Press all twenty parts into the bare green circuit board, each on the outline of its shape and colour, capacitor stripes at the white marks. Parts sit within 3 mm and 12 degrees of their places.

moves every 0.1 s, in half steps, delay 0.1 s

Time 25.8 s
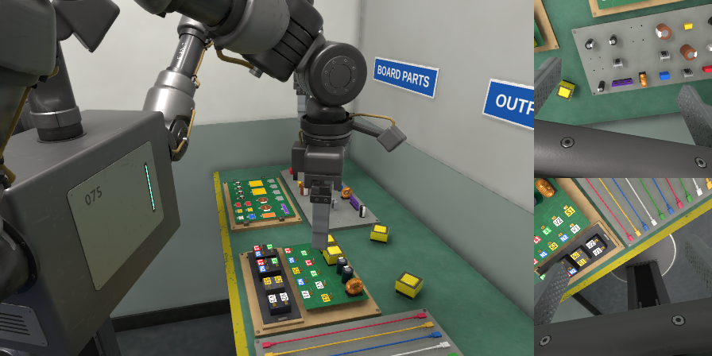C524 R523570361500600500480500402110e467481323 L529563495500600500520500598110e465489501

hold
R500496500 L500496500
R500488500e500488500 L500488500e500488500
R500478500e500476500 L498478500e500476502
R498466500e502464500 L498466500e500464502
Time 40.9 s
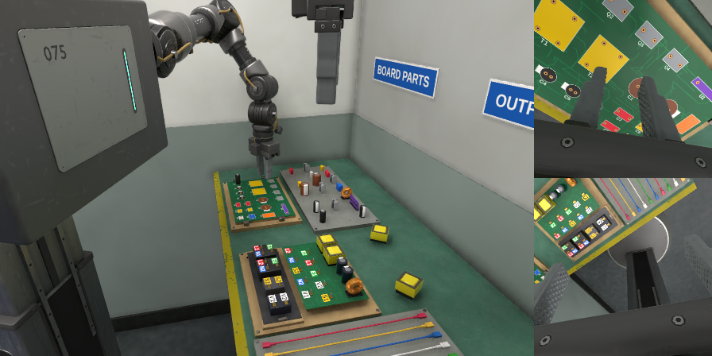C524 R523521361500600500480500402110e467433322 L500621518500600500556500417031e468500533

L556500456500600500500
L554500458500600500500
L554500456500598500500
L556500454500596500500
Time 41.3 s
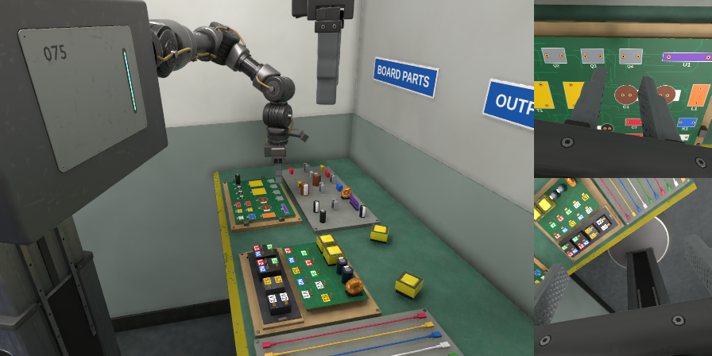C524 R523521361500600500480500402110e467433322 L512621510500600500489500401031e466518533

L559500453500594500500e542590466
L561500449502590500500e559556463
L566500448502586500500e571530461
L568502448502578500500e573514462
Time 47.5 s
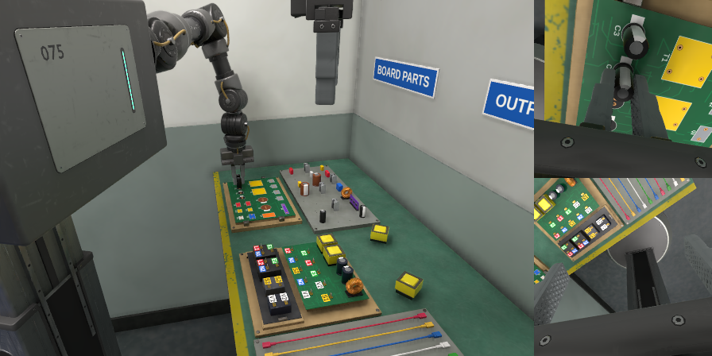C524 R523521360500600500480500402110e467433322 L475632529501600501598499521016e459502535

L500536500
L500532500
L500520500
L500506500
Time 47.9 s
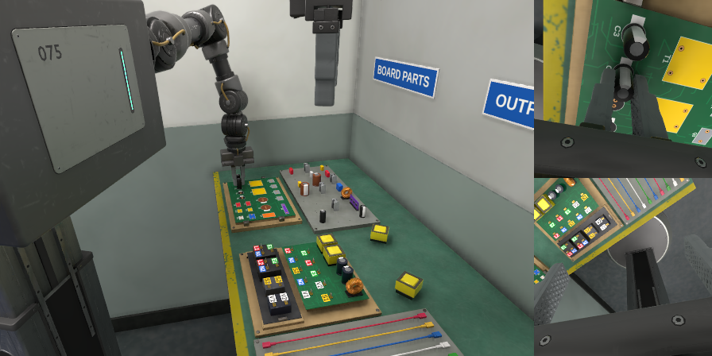C524 R522521360500600500480500402110e467433322 L475633529501600501598499521017e459504535

L500504500
hold
hold
hold
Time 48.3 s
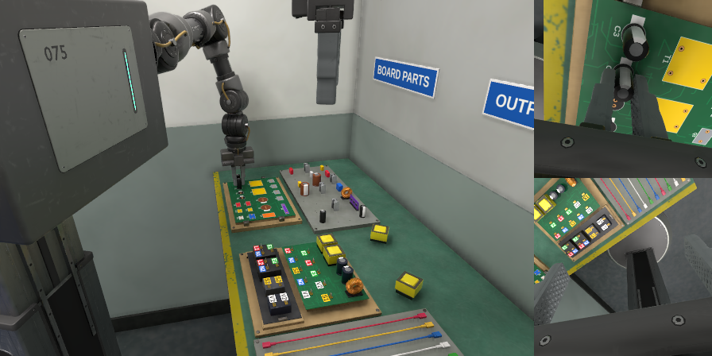C524 R523521361500600500480500402110e467433322 L475633529500600500598500521016e459503535

L498502500500500500510
hold
hold
hold
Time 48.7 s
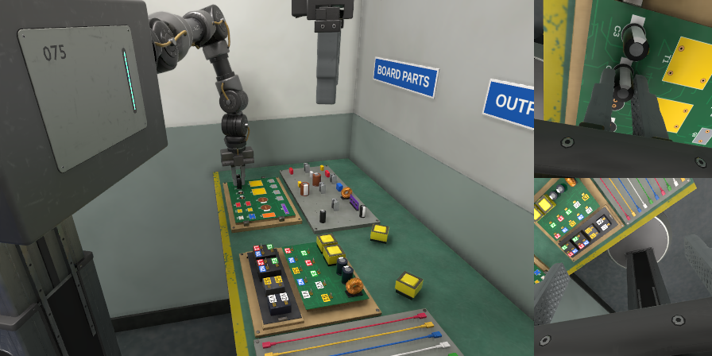C524 R523521361500600500480500402110e467433322 L475633529500600500598500521024e459503535

L500498498
L500488498
L500476500
L505454497
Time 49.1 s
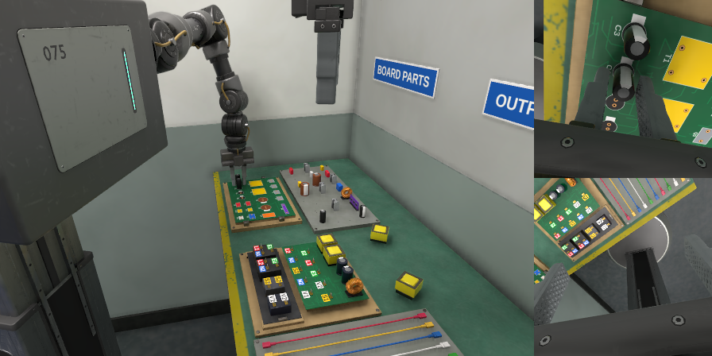C524 R523521361500600500480500402110e467433322 L475632529500600500598500521026e459502535

L516438491500500500505
L546444477
L575462460
L596482450
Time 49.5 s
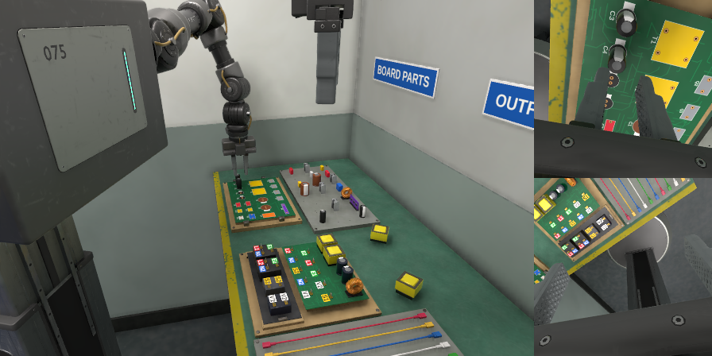C524 R523521361500600500480500402110e467433322 L479622527501600500598499521029e457494534

L603496447
L603502447
L601502447
L601500445500502500500
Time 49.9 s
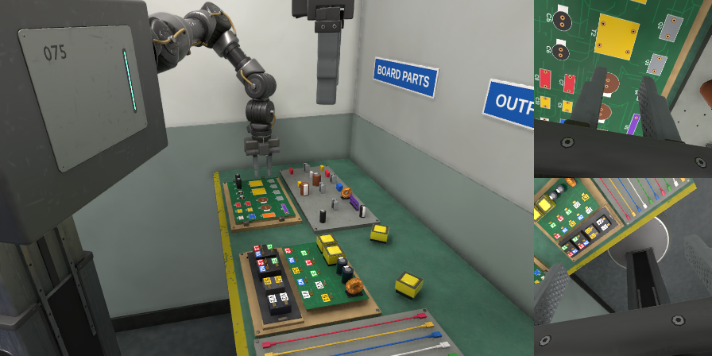C524 R523521361500600500480500402110e467433322 L500620517500600500598500521031e462504535

L601500445
L603500445
L603500445e574588458
L601500447e584564450
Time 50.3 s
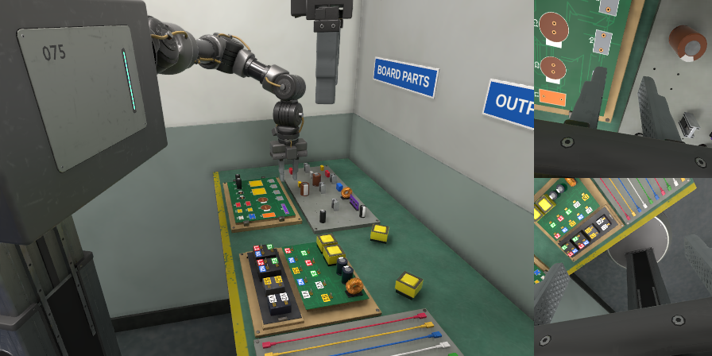C524 R523521361500600500480500402110e467433322 L521620506500600500598500521031e472525531

L601500445e591542443
L599500445e594520440
L601500445500502500500e595506434
L601498447e592498429
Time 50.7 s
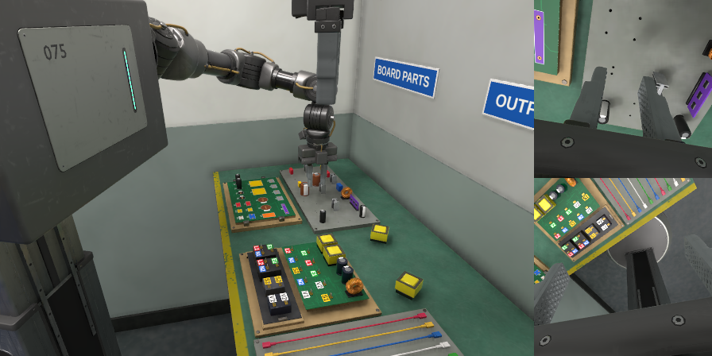C524 R523521361500600500480500402110e467433322 L542620495500600499598500520031e491535520

L603500447e594486421
L596506450e591478416
L589510455502500498500e579482414
L566524467e556500426
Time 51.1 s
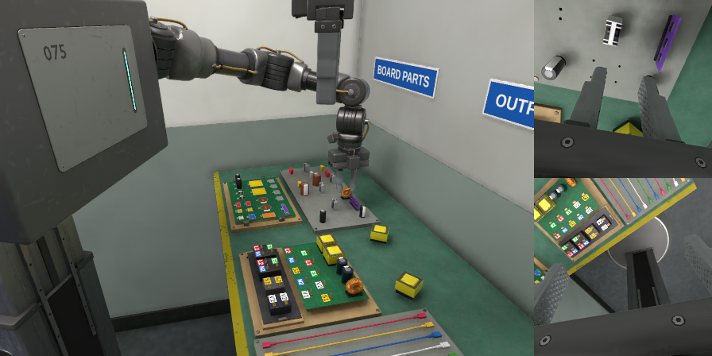C524 R523521361500600500480500402110e467433322 L563620485499600499598501520031e510532504

L541536478
L518538489
L507528497
L500514502
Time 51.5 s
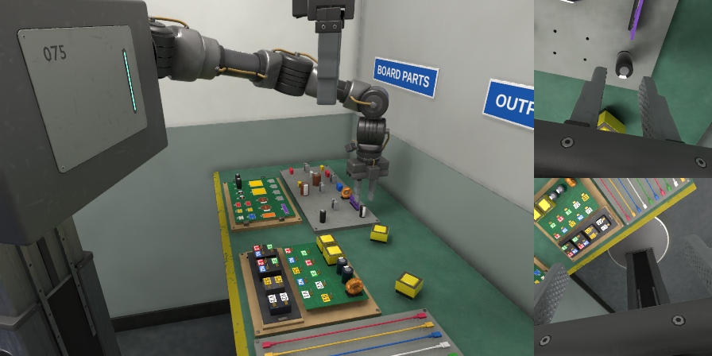C524 R523521361500600500480500402110e467433322 L574627480499600500598501520031e520535491

hold
hold
hold
hold
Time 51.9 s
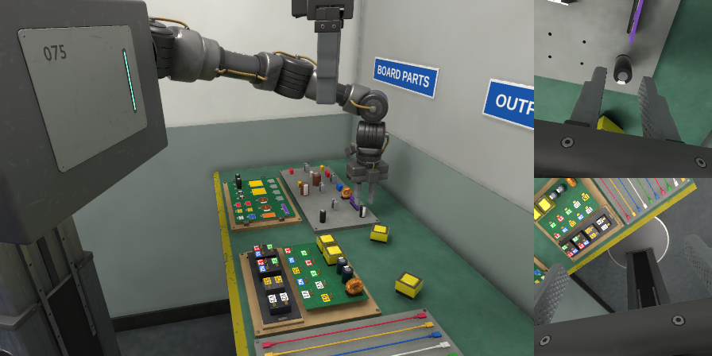C524 R523521361500600500480500402110e467433322 L574628480500600500598500520031e519535491

L500506500
L500514500500498500500
L500522500
L498526500
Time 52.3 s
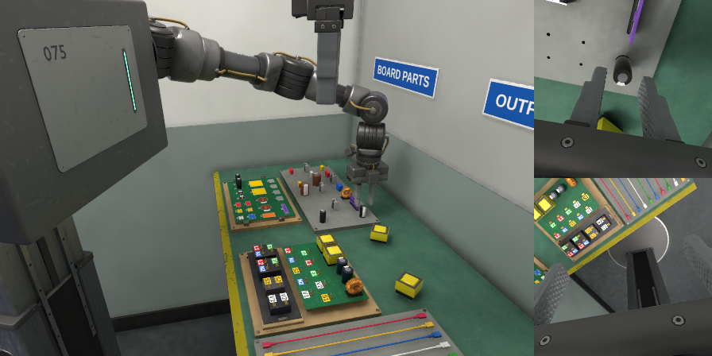C524 R523521361500600500480500402110e467433322 L574630480500600500598500520031e520536490

L500526500
L500520498
L500514500
L500508500500500500468
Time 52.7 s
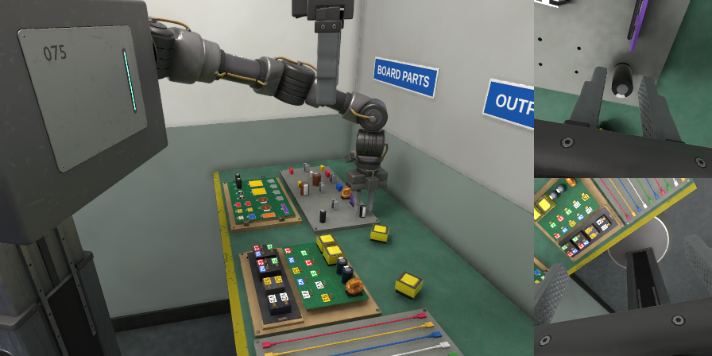C524 R523521361500600500480500402110e467433322 L574635480500600500598500520031e520539488

hold
hold
hold
hold
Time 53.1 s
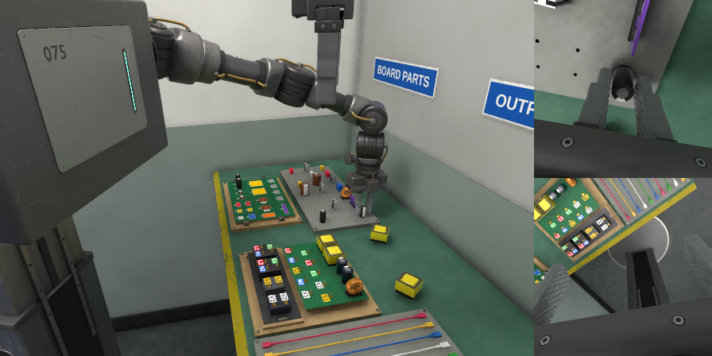C524 R523521361500600500480500402110e467433322 L574636480500600500598500520018e520539487

hold
L500498500
L498488500
L496474501
L482456509500504500500
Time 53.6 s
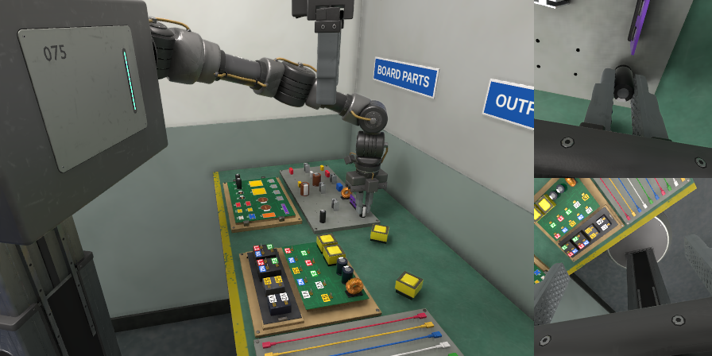C524 R523521361500600500480500402110e467433322 L574634480500600500598500521016e520538489

L462444517500510500500
L433448529500532500500
L408462538500558500500
L395478544498578502500
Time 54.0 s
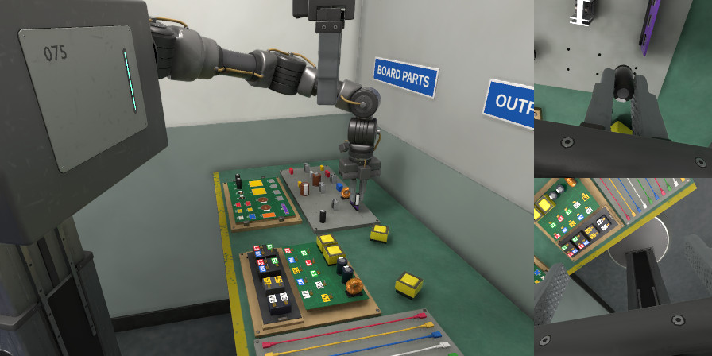C524 R523521361500600500480500402110e467433322 L566625483500600501599500510016e513533500

L392490547498588502500
L395498546500596502500
L399500543500602500500
L408500538500606500500
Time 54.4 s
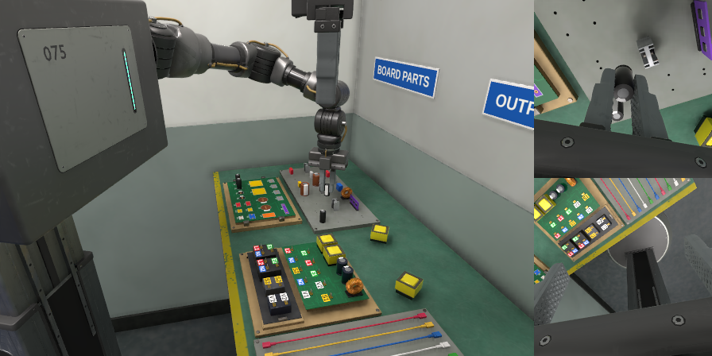C524 R523521361500600500480500402110e467433322 L542622493500600500583500444016e492526521

L413500535500606502500
L417500534500604502500
L419500535500604500500
L417500536500606500500
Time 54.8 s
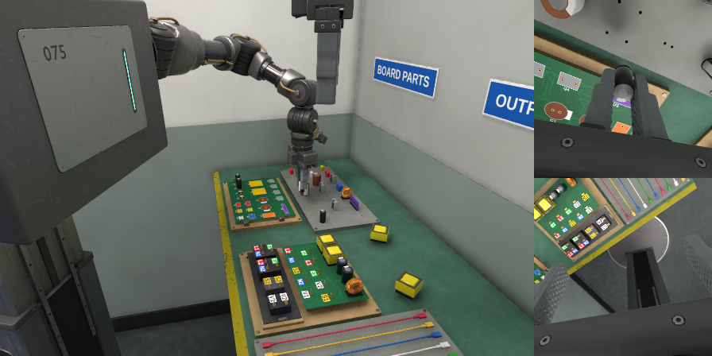C524 R523521361500600500480500402110e467433322 L526622499500600500530500405016e482523527

L415500536500608500500
L413500537500604500500
L406500540500604500500
L399500543500602502500
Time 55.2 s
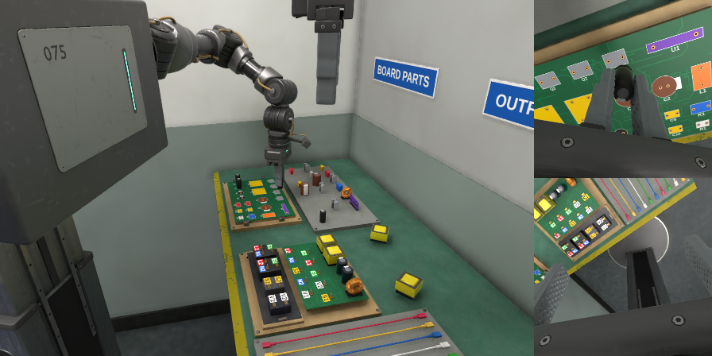C524 R523521361500600500480500402110e467433322 L509622507501600500457501410016e467517533

Re502500500 L397500544500596502500e417460516
L399504543500584500500
L411512537498568500500
L428526530500550500500
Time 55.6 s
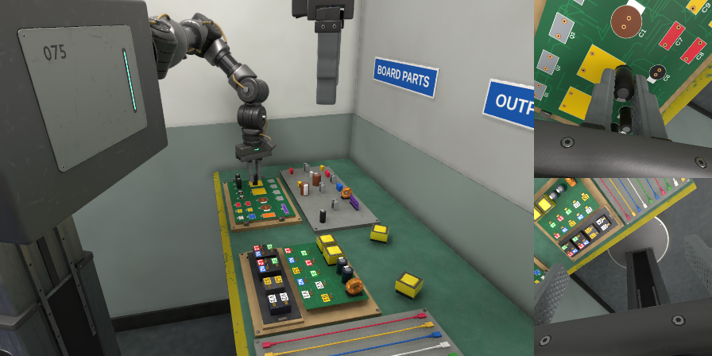C524 R523521361500600500480500402110e467433322 L485623516500600500408500462016e448507537

L455534521500532500500
L480532510
L495524503
L500514500
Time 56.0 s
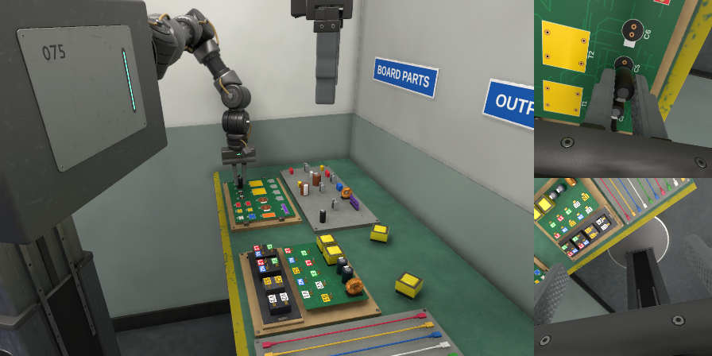C524 R523521361500600500480500402110e467433322 L477629520500600500402500480016e448506537

L500504500500500500500
hold
hold
L498502498
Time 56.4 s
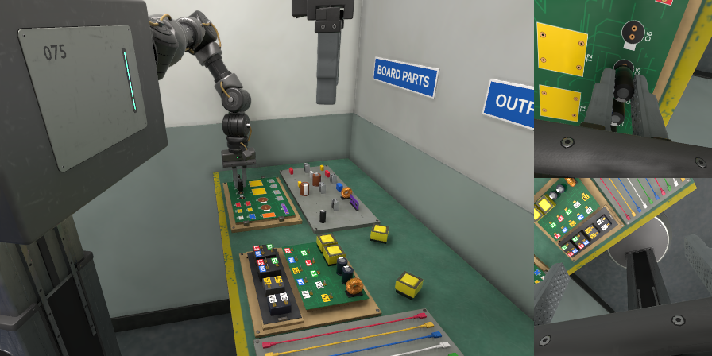C524 R523521361500600500480500402110e467433322 L477631520500600500402500480016e449507537

L498504498
L498508500
L500512500
L498518500
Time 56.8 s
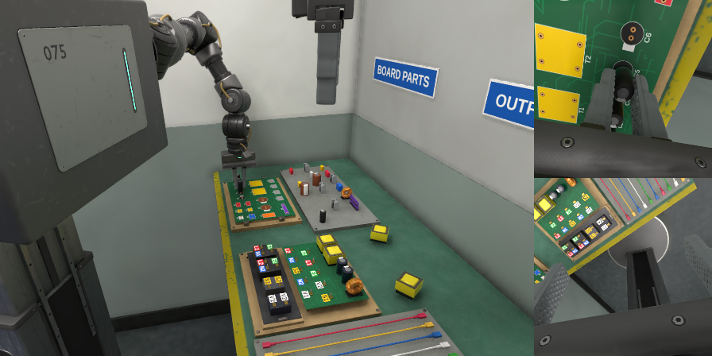C524 R523521361500600500480500402110e467433322 L477631520500600500402500480016e450508537

L498526500
L498534500
L500540500
L500538500
